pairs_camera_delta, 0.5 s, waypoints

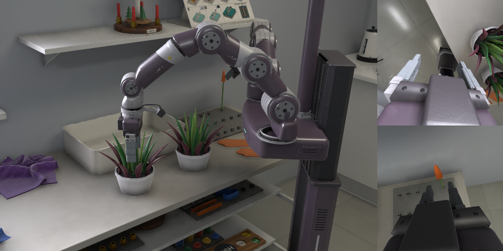R 230 -270 2439, -45 43 78, 78 -22 58, 39. L -177 83 1440, -2 92 39, 3 -39 92, 94. Base. Camera 922, 2 -92 -39

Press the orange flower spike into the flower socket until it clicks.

R: position x=-37 y=+9 z=+51 rotation rx=+0.0 ry=+0.0 rz=+0.1 | L: position x=+0 y=+0 z=+1 rotation rx=+0.0 ry=+0.0 rz=-0.1 | base forward=+0 left=+0 turn_left=+0.0
